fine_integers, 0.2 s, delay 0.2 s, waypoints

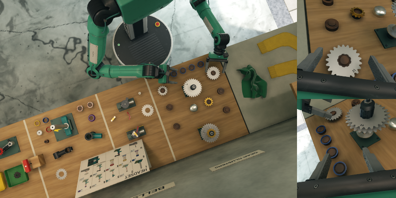R 504 -18 100, 40 68 -61, 86 -51 -1, 70. L 590 236 51, 67 -42 -61, -52 -85 0, 102. Base. Camera 652 -290 1457, -8 4 -100, 48 88 0
50419,-1827,9978,-21573,-12212,-10576,7006,59015,23640,5062,25212,-7100,12408,10197,0,0,0

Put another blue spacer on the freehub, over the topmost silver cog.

46963,-995,5275,-21372,-12662,-10284,5468,59048,23679,5031,25189,-7078,12353,10197,17,-32,1
